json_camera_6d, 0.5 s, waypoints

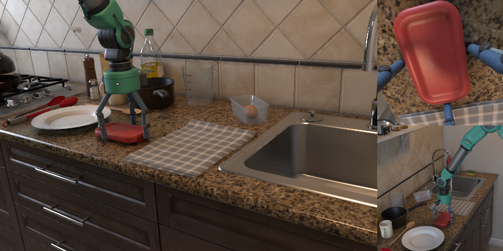R -181 27 1191, 6 95 32, 10 -32 94, 128. Camera 416, -6 -94 -33
{"arm": {"position": [-0.181, 0.027, 1.191], "rotation": [-0.993, 0.028, 0.112, 0.096, -0.325, 0.941], "gripper": 0.128}}

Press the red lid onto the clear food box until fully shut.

{"arm": {"position": [-0.181, 0.031, 1.193], "rotation": [-0.993, 0.030, 0.112, 0.096, -0.328, 0.940], "gripper": 0.090}}
